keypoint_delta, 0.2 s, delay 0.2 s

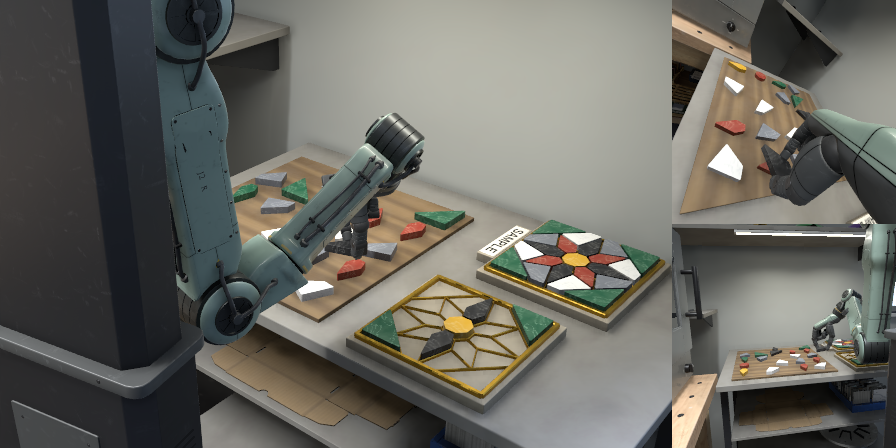R 33 731 1310, -1 100 1, -29 -1 96, 16, tips 20 32 148, 20 80 150, 8 54 76, -14 52 67. Base. Camera 821, 0 47 88, 100 -1 0

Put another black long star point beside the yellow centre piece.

R556504443491499511512500484t501509498i501491498m500499501r500500500 B500500500
